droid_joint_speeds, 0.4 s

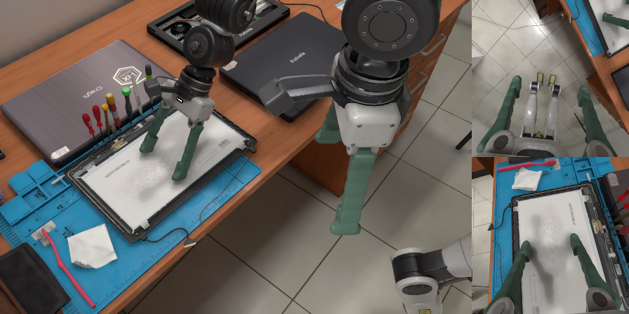R joints -56 139 54 91 -20 -2 94, 704 -235 32, 41 41 -82, 71 -71 0, 87. L joints 158 3 -101 111 -68 30 -160, 433 1 296, 0 0 -100, 0 -100 0, 124. Torso joints 375. Camera 565 318 747, -1 -61 -79, -100 2 0

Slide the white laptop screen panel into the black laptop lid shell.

[0.05, -0.03, 0.00, 0.05, -0.03, 0.00, 0.02, 0.30, 0.00, 0.00, 0.00, 0.01, 0.00, 0.00, 0.01, 0.00, 0.000]
